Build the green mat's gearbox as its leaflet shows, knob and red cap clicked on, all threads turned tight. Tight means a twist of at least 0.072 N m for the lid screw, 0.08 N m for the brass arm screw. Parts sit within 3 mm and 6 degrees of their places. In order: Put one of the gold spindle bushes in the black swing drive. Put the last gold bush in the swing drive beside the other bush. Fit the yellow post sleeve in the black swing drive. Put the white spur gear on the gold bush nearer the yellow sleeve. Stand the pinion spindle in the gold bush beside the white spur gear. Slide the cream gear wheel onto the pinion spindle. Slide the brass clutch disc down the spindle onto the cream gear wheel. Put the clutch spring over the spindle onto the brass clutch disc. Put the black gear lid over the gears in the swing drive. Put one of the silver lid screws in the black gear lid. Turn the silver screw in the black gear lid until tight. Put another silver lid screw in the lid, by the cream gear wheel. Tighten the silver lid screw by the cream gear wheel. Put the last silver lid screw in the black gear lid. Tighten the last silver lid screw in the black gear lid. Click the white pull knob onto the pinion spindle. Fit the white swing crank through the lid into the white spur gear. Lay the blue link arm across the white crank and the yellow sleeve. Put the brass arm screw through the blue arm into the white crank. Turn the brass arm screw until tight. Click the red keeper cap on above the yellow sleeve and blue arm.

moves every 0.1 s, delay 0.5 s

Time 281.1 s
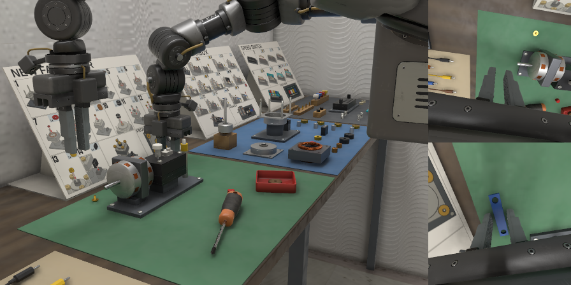C515 R473585509500600500588500452025e529488515 L443550428500600500558500581015e462463373

hold
hold
R500486498
R501473495
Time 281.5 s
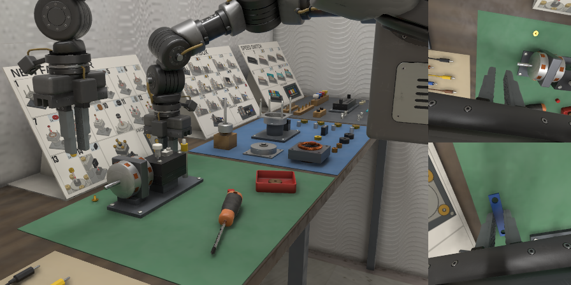C515 R473585509500600500588500453015e529488515 L443550428500600500558500581015e462463373

R504460482500501501500
R510456469500502500500
R512453457
R513453453499501499500
R513454451499501499500e501467488
R513457453499502499500e500465483
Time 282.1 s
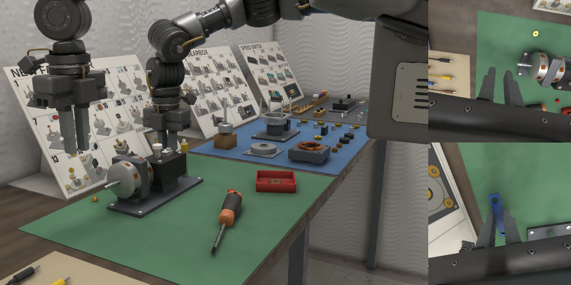C515 R473579508500600500588500453015e529485516 L442550428500600500558500581015e462463373

R511472461e499472482
R508491472e497488486
R504511485e496503492
R501520494500500500500
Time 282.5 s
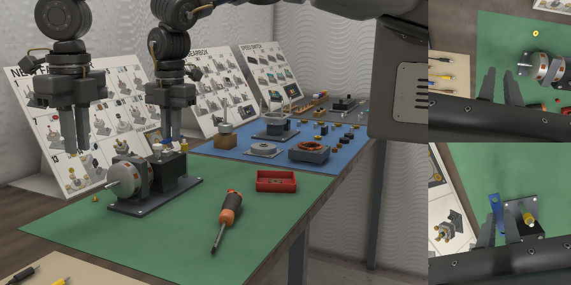C515 R477562492499600500587501451015e531473516 L443550428500600500558500581015e462463373

R500518500
R500508500
hold
hold
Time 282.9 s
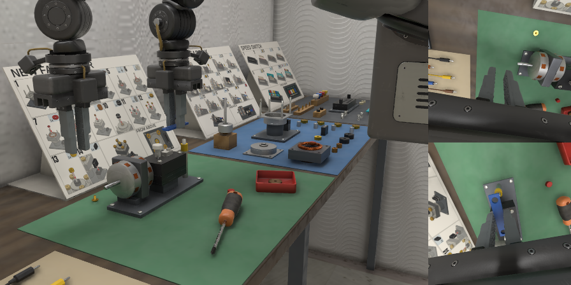C515 R481553479500600500586500449015e530463510 L443550428500600500558500581015e462463373

hold
R500501500
R500503500
R501504500
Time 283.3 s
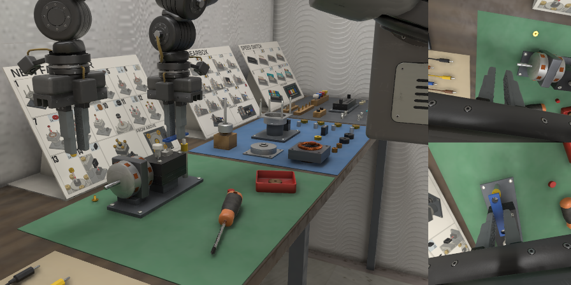C515 R480558478500600500586500449015e529466509 L442550428500600500558500581015e462463373

R501504500
R501504500
R500504500
R500504500
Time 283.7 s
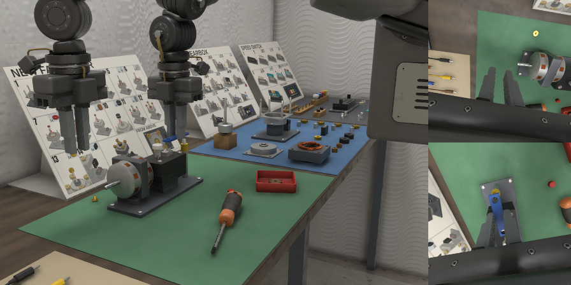C515 R481558478500600500586500449015e529466509 L443550428500600500558500581015e462463373

R500504500
R500504500
R500503500
R500502500
